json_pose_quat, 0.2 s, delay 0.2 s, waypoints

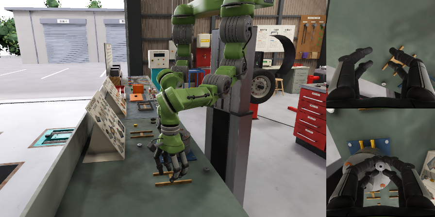R 372 100 125, 0 0 -100, 92 -40 0, 7, tips 18 -11 147, 18 12 147, -18 12 146, -18 -12 147. L 514 355 100, -1 0 -100, 18 -98 0, 37, tips 19 27 146, 18 -26 147, -18 -26 147, -18 27 146. Base. Camera 863 918 519, -48 -83 -28, -87 50 -1
{"right": {"position": [0.372, 0.100, 0.125], "rotation": [0.002, 0.837, 0.547, -0.001], "gripper": 0.007, "thumb": [0.018, -0.011, 0.147], "index": [0.018, 0.012, 0.147], "middle": [-0.018, 0.012, 0.146], "ring": [-0.018, -0.012, 0.147]}, "left": {"position": [0.514, 0.355, 0.100], "rotation": [0.001, 0.996, 0.089, -0.003], "gripper": 0.037, "thumb": [0.019, 0.027, 0.146], "index": [0.018, -0.026, 0.147], "middle": [-0.018, -0.026, 0.147], "ring": [-0.018, 0.027, 0.146]}, "base": [0.000, 0.000, 0.000]}

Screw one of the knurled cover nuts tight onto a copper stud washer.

{"right": {"position": [0.372, 0.101, 0.122], "rotation": [0.001, 0.775, 0.632, -0.002], "index": [0.018, 0.011, 0.147], "middle": [-0.018, 0.012, 0.147], "ring": [-0.018, -0.012, 0.146]}, "left": {"position": [0.514, 0.354, 0.100], "gripper": 0.038, "index": [0.018, -0.027, 0.146]}}
